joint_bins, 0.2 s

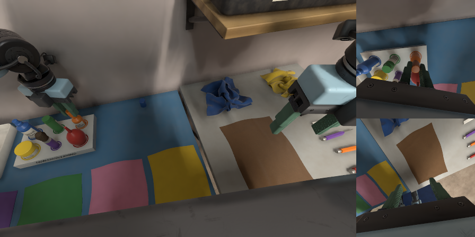R joints 131 64 -73 142 114 -102 89, 314 -250 232, 2 0 -100, -15 -99 0, 70. L joints 122 50 -99 97 -89 84 -146, 537 290 81, -1 1 -100, -22 -98 -1, 20. Torso joints 369. Base. Head -8 56. Camera 198 -10 478, 55 -8 -83, -14 -99 0

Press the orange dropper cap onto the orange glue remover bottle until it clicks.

128 128 128 128 128 128 128 163 126 128 128 128 127 126 128 0 128 128 128 128 128 128
